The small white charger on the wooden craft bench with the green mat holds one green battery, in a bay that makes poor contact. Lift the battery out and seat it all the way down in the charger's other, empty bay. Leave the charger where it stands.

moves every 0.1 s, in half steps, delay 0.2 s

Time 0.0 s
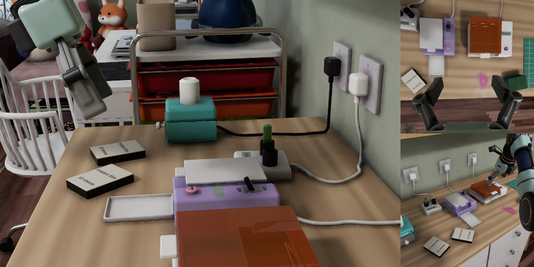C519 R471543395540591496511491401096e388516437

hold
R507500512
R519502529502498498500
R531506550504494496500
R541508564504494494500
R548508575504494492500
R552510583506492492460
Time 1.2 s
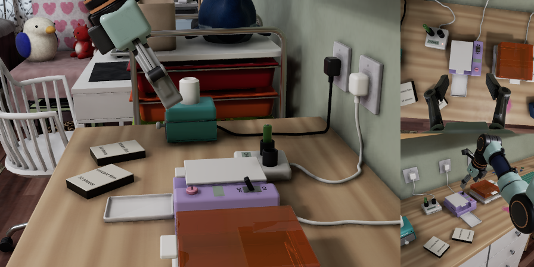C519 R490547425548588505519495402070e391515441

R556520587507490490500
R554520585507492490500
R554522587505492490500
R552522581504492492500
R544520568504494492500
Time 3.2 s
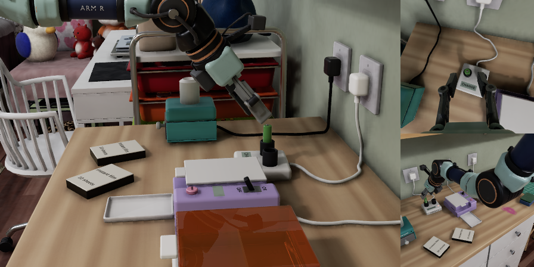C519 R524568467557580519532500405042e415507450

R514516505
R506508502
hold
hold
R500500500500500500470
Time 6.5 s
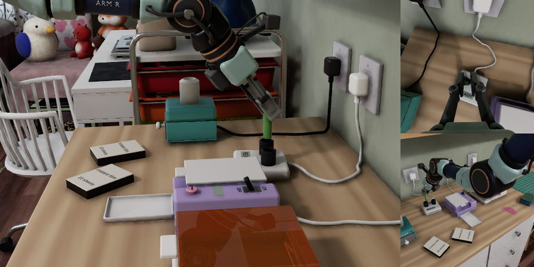C519 R529566466558579519531500405013e421503450

R497510480
hold
hold
hold
R500500500
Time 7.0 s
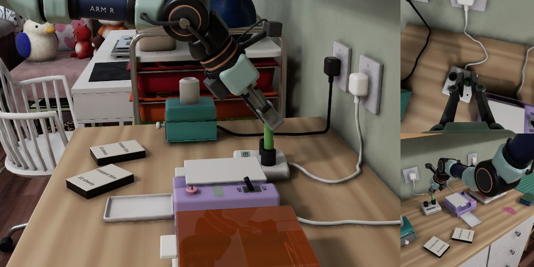C519 R529568458558579519532500405013e421503447

R500502498
R500506498
R500508498
R498512500
R496514500
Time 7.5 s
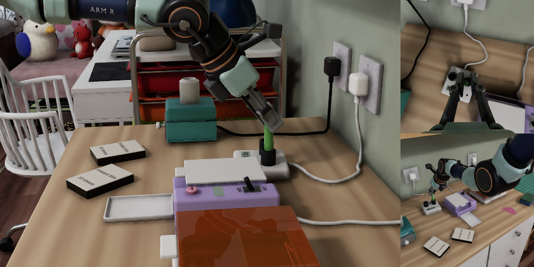C519 R529569458558579519532500405013e421503447

R496512500
R498508500500500502500
hold
hold
R496510500
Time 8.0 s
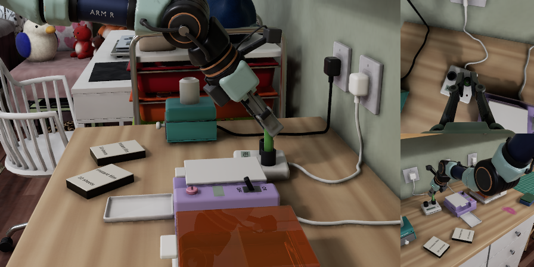C519 R529570457558579519532500405013e421503447

R496516500
R496520500
R496520500
R494522502
R494520502
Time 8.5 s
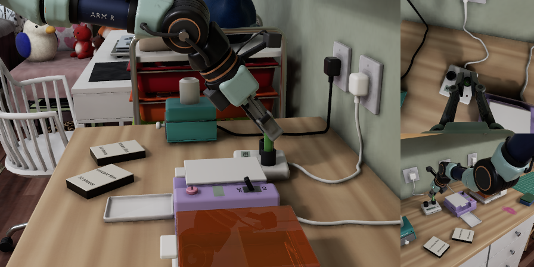C519 R528573457558579519531500405013e422502446

R492516500
hold
hold
R496510502
R498506502500500502521
R498504502
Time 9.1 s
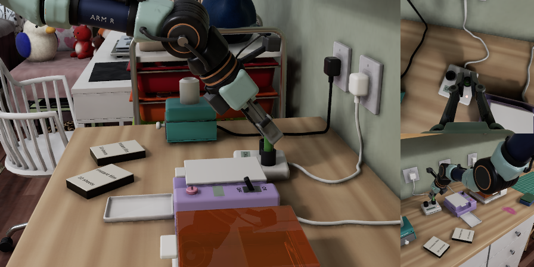C519 R528574457558579519531500405013e422502446

hold
hold
hold
hold
R500496498
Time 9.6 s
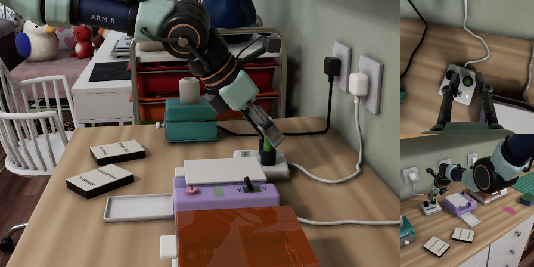C519 R528574458558579519531500405035e423502447

R490480495
R478462493
R461440488
R449426481
R449436481
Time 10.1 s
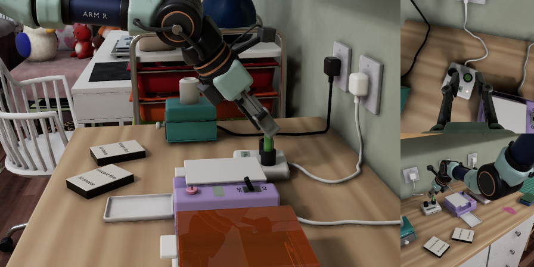C519 R525568457558579519531500405035e419505446

R463454488
R482474495
R494492498
hold
hold
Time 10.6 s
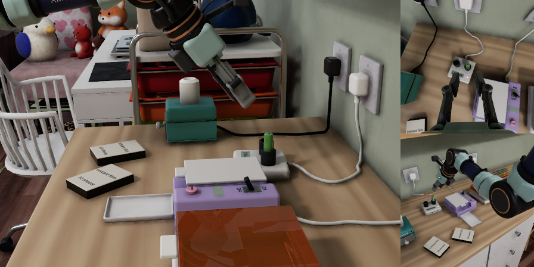C519 R515555453558579519531500405035e406511445

hold
hold
hold
hold
hold
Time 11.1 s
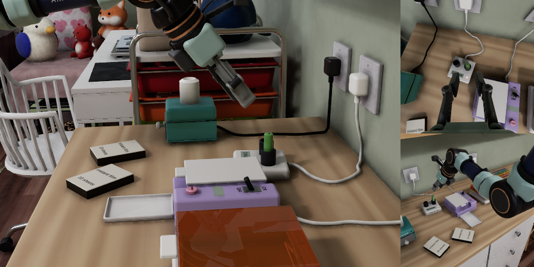C519 R515555453558579519532500405035e406511445

hold
hold
hold
hold
hold
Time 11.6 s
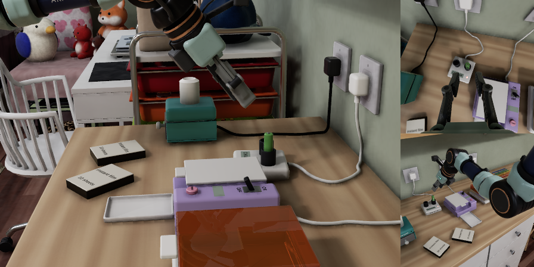C519 R515555453558579519532500405035e406511445

done
